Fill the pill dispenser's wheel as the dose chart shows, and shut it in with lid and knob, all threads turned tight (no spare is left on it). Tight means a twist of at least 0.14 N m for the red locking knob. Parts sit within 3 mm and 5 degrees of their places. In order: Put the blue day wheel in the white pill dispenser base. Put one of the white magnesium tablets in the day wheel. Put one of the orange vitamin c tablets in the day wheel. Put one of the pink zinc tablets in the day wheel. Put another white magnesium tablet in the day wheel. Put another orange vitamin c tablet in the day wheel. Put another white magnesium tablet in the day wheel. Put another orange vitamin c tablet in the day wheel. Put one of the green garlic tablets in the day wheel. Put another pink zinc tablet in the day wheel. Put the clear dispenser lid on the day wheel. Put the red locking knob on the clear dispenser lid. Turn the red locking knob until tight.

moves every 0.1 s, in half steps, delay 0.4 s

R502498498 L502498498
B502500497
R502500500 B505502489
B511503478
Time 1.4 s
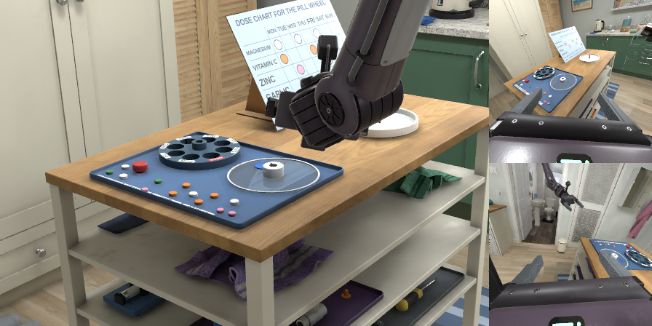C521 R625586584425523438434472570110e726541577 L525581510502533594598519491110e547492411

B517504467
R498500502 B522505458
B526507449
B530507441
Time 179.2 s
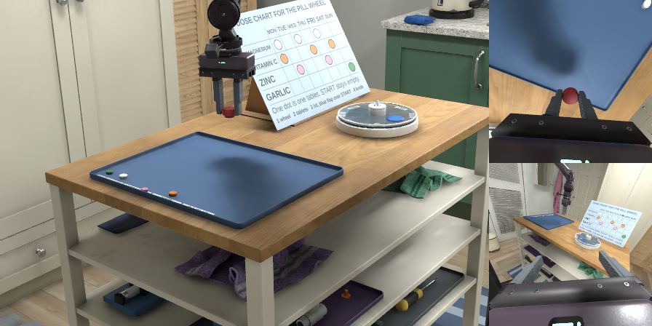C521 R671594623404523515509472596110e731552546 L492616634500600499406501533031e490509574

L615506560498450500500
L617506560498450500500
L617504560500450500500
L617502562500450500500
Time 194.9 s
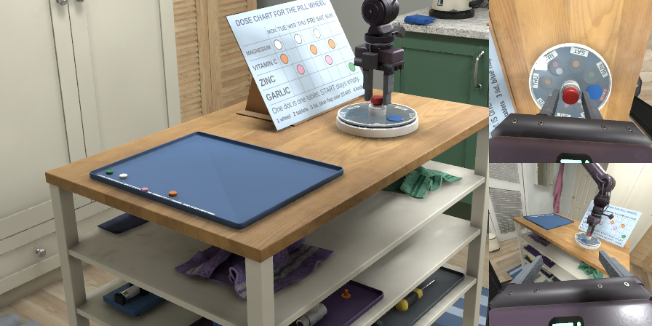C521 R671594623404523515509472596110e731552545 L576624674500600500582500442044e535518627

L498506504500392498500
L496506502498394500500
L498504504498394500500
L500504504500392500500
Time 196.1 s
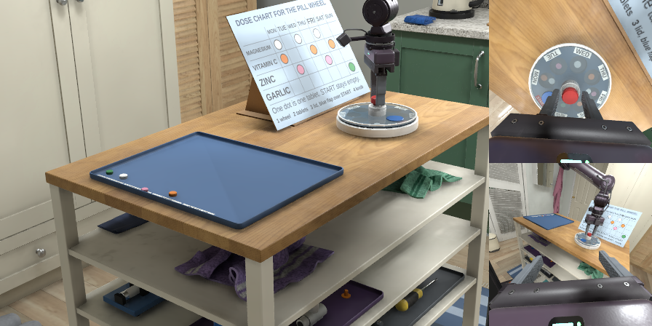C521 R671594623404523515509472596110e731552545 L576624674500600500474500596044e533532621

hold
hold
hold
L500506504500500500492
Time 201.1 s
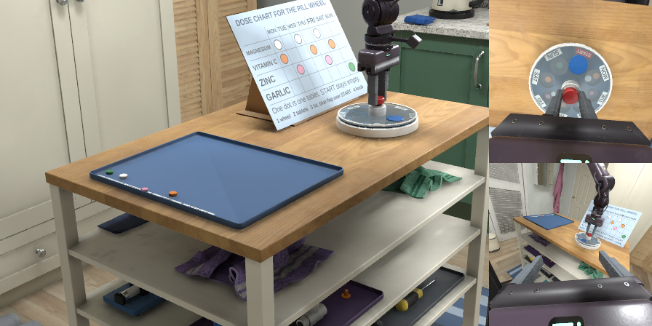C521 R671594623404523515509472596110e731552545 L576625674500600500435500424031e542506631

L496504502498468500500
L498504502498448500500
L498504504500430500500
L498504504500410500500
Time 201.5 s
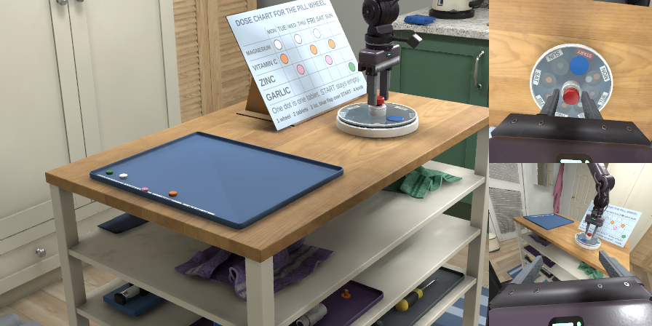C521 R671594623404523515509472596110e731552545 L576625674500600500436501423043e542506631

L500506502500398500500
L498506504500392500500
L498504504500392500500
L498504504500392500500
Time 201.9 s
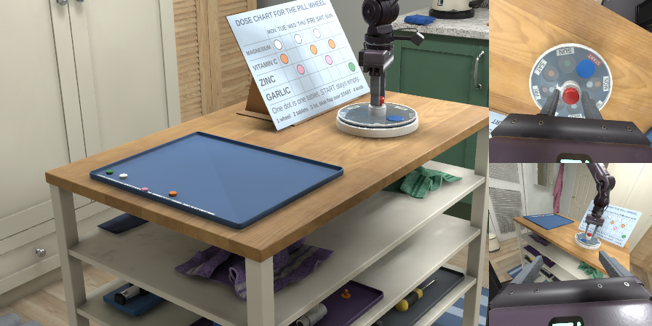C521 R671594623404523515509472596110e731552545 L576624674500600500478500403043e539510629

L498506502498392500500
L498506502498390498500
L498504504500390500500
L498504504500392500500
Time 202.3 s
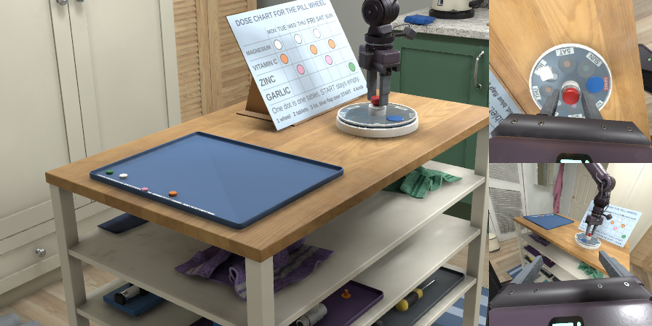C521 R671594623404523515509472596110e731552545 L576624674500600500556500417043e536516627

L500506504500392500500e496512494
L498506504500390500500
L500504504500392500500
L498506502498392500500
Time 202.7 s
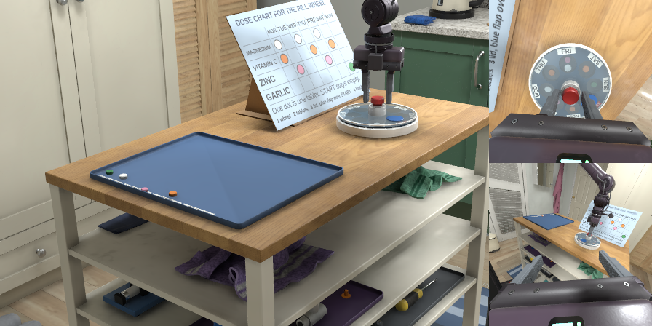C521 R671594623404523515509472596110e731552545 L576624674500600500599500485043e534522625

L498506504500392500500
L498504504500390500500
L498504504500390500500
L498506504500392500500
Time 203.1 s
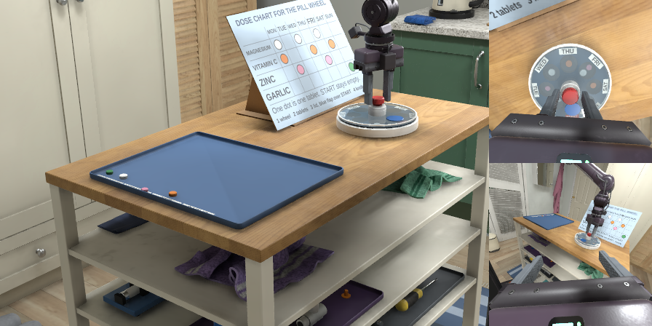C521 R671594623404523515509472596110e731552545 L576624674500600500578500563043e533526623

L500506504498394500500
L500504504498404498500
L500506502500420500500e500508496
L498506504500440500500
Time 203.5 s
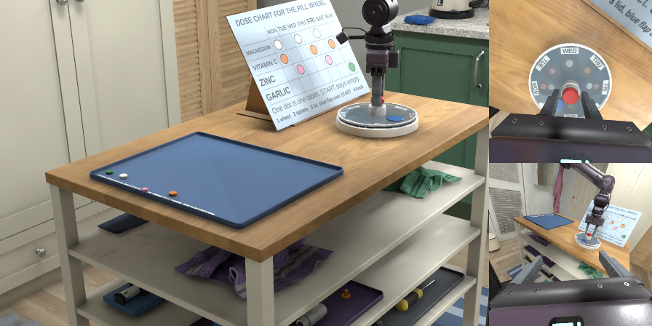C521 R671594623404523515509472596110e731552545 L576624674500600500516500599043e533529622

L498504504500458500500
L498504504500478500500
hold
hold
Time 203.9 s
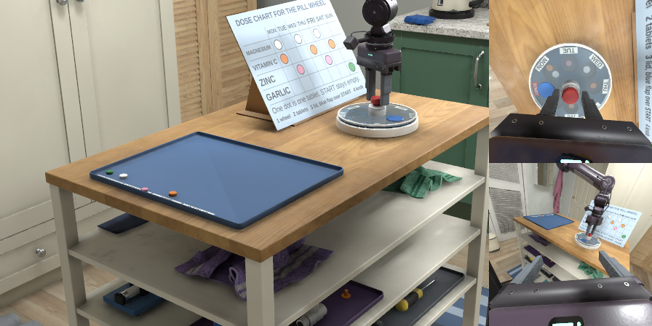C521 R671594623404523515509472596110e731552545 L576625674500600500443500582043e533533620

L498506502498500500460
L498506502498500500460
L500504504500502500460
hold
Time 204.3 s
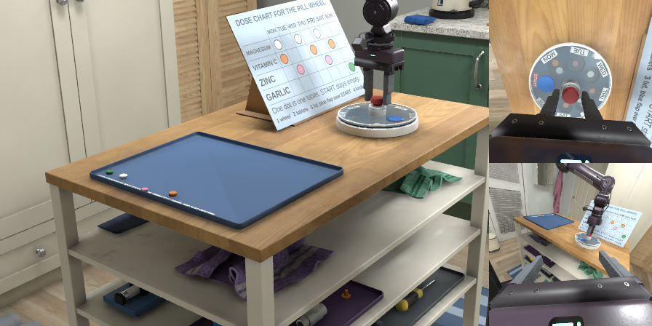C521 R671594623404523515509472596110e731552545 L576624674500600500431500573043e533534620

L498504504500500498469
hold
L498506504500502500500
L498508504500516500500
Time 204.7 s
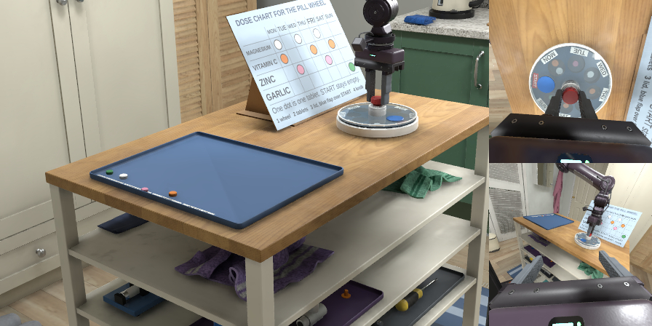C521 R671594623404523515509472596110e731552545 L576625674499600500432500573031e534534620

L498512504500532500500
L498512504498552500500
L498512504498570500500
L498512504500584500500
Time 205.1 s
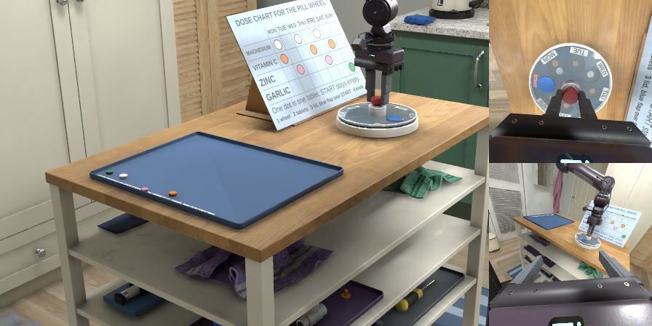C521 R671594623404523515509472596110e731552545 L576625674500600500435500576031e533533620

L498512504500594500500
L498512504500596500500
L498512504500596500500
L498512504500598500500e500476510
